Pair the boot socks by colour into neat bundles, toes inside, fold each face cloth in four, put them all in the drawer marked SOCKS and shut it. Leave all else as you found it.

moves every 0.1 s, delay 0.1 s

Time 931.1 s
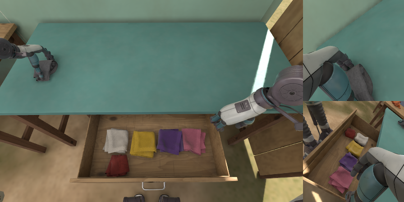C561 R576640300525597500403525501044t521526653i530590654m506590654e669566227 L354655391500600497498497400105t522506653i530382655m506379654e338571258 E500560

L501499499t499489500i500511500m500511500
Lt500489500i500511500m500511500
L500499499t500489500i500511500m500511500
Lt500488500i500511500m500511500
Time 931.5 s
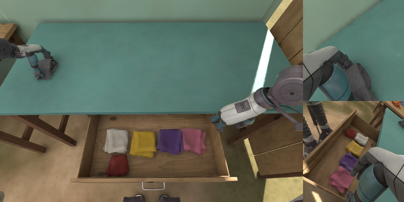C561 R576640300524597500403524501044t521526653i530590654m506590654e669566227 L354654391500600497498497400078t521493653i530396655m506393654e338570257 E500560

Lt500489500i500511500m500511500
L500500499t500489500i500511500m500511500
Lt500490500i500512500m500511500
Lt500490500i500505500m500511500
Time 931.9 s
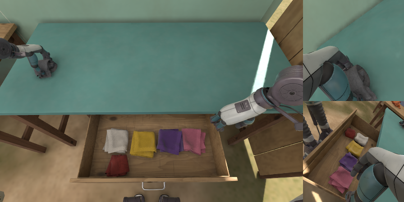C561 R576640300524597500403524501044t521526653i530590654m506590654e669566227 L354654391500600497498497400052t521480653i529409655m506406654e338570257 E500560

Lt500490500i500505500m500505500
L500501499t500492500m500505500
Lt500498500i500505500m500501500
L500501499t501495499i500508499m500504499
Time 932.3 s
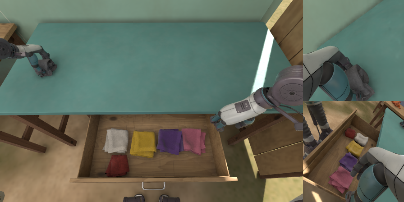C561 R576640300524597500403524501044t521526653i530590654m506590654e669566227 L354654391500600497498497400038t521473654i529415655m506413655e338570257 E500560

Lt501491498i500510498m500505499
L499501499m500506499
L499502499
L500502499t500495499
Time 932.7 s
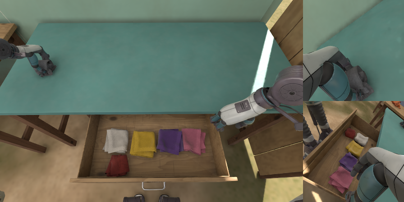C561 R576640300524597500403524501044t521526653i530590654m506590654e668566227 L354654390500600497498497400028t522469653i529422654m506417654e337570256 E500560

L500502499t500497500i500502500m500502500
Lt500499500
L500502499i500501500
Lt500499500i500502500
L499502499
L499502498t500499500i500501500
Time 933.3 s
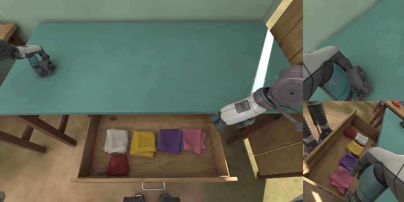C561 R576640300524597500403524501044t521526653i530590654m506590654e668566227 L354655390500600497498497400030t522470653i529422654m506418654e337570256 E500560

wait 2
L500502499
hold
L500502498t500499500
hold
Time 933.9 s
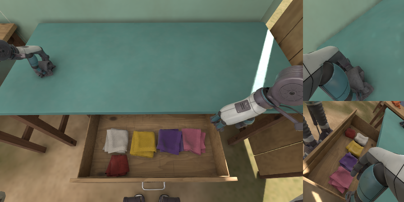C561 R576640300524597500403524501044t521526653i530590654m506590654e668566227 L354655389500600497498497400031t522471653i529421655m506418654e337570256 E500560

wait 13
Lt500497500i500502500
Lt500494499i500504499m500503500
Lt500493499i500505499
Lt500493499m500504500
Li500504499m500503499
Lt500494499i500504499m500503499
Lt500494499m500503499
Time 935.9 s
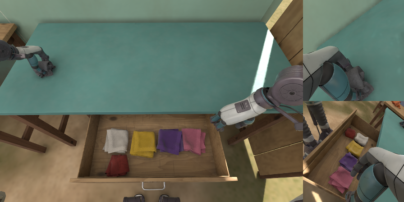C561 R576640300524597500403524501044t521526653i530590654m506590654e668566227 L354655389500600497498497400026t522468653i529424654m506420654e337570256 E500560

Li500504499
hold
hold
Li500504499
hold
hold
hold
Lt500493499
hold
hold
Li500504499m500503499
hold
hold
hold
Lm500503500
hold
hold
Lm500503499
Li500505499
hold
hold
Lt500493499m500503499
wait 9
L500501500
L500499500
L500496499
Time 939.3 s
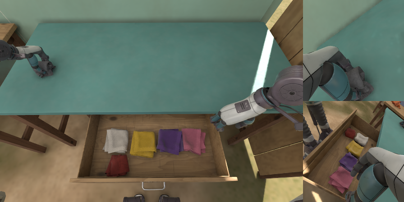C561 R576640300524597500403524501044t521526653i530590654m506590654e668566227 L354654389500600497498497400025t522468653i530425654m506421654e337569256 E500560

L500493499
L500491499m500503500
L500491500
L500491500t500493498i500504499
